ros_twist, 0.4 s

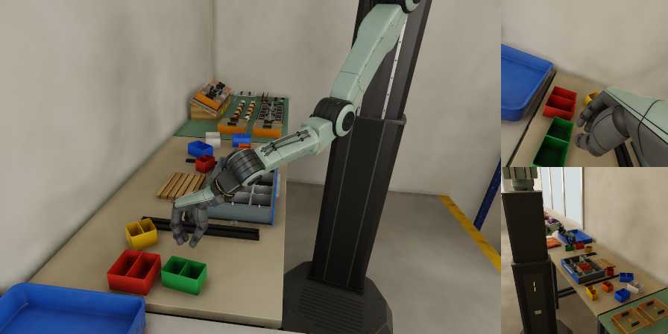R 634 -395 112, 17 -6 -98, -10 -99 4, 12, tips 20 40 149, 31 71 150, 8 72 149, -13 49 79. Base. Camera 1214 -26 653, -85 -30 -43, -35 94 4

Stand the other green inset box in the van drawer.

twist: {linear: {x: 0.080, y: 0.023, z: -0.014}, angular: {x: 0.02, y: -0.03, z: 0.32}}
gripper: {position: 0.012}
thumb: {thumb_x: 0.000, thumb_y: 0.000, thumb_z: 0.000}
index: {index_x: 0.000, index_y: 0.000, index_z: 0.000}
middle: {middle_x: 0.000, middle_y: 0.000, middle_z: 0.000}
ring: {ring_x: 0.000, ring_y: 0.000, ring_z: 0.000}
cmd_vel: {linear: {x: 0.000, y: 0.000}, angular: {z: 0.000}}
